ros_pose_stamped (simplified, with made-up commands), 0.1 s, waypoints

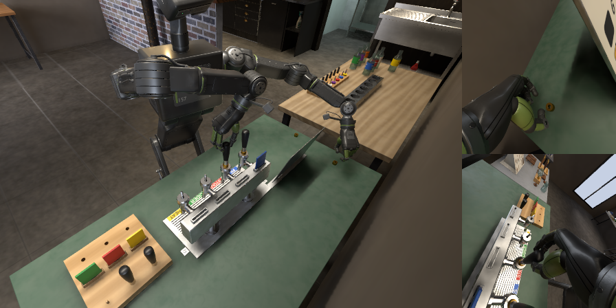R 375 -6 1068, 0 1 -100, 1 -100 -1, 21, tips 15 30 124, 24 67 125, 6 65 125, -10 40 60, -21 39 54. L 501 544 850, 1 -1 -100, -88 47 -1, 19, tips 17 -24 107, 17 -70 108, 6 -44 74, -10 -40 66, -21 -39 60. Base. Camera 878 -324 1590, -60 41 -69, 53 85 3
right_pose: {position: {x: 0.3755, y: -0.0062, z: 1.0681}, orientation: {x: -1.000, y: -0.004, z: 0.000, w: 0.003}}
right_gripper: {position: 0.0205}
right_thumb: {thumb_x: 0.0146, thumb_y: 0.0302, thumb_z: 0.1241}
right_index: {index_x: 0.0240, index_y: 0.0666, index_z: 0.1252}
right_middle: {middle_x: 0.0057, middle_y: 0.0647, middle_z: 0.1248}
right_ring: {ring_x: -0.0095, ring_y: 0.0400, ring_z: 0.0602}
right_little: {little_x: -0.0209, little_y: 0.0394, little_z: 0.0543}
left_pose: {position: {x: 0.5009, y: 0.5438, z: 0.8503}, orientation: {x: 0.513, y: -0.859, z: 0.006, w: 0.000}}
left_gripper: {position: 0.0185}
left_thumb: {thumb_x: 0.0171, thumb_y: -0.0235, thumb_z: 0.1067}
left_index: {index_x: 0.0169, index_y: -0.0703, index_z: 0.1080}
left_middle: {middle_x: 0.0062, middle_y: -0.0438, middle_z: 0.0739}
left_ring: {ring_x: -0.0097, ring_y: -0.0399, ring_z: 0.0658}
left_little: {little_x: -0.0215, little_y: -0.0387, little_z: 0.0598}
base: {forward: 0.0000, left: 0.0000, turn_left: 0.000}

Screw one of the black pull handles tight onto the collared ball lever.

right_pose: {position: {x: 0.3755, y: -0.0070, z: 1.0689}, orientation: {x: -0.972, y: 0.234, z: -0.001, w: 0.003}}
right_gripper: {position: 0.0062}
right_thumb: {thumb_x: 0.0156, thumb_y: 0.0342, thumb_z: 0.1231}
right_index: {index_x: 0.0240, index_y: 0.0646, index_z: 0.1242}
right_middle: {middle_x: 0.0057, middle_y: 0.0627, middle_z: 0.1238}
right_ring: {ring_x: -0.0095, ring_y: 0.0400, ring_z: 0.0612}
right_little: {little_x: -0.0209, little_y: 0.0404, little_z: 0.0543}
left_pose: {position: {x: 0.5004, y: 0.5435, z: 0.8505}, orientation: {x: 0.513, y: -0.859, z: 0.006, w: 0.000}}
left_gripper: {position: 0.0186}
left_thumb: {thumb_x: 0.0172, thumb_y: -0.0243, thumb_z: 0.1067}
left_index: {index_x: 0.0175, index_y: -0.0695, index_z: 0.1082}
left_middle: {middle_x: 0.0062, middle_y: -0.0438, middle_z: 0.0740}
left_ring: {ring_x: -0.0097, ring_y: -0.0401, ring_z: 0.0656}
left_little: {little_x: -0.0213, little_y: -0.0386, little_z: 0.0598}
base: {forward: 0.0001, left: -0.0001, turn_left: 0.000}
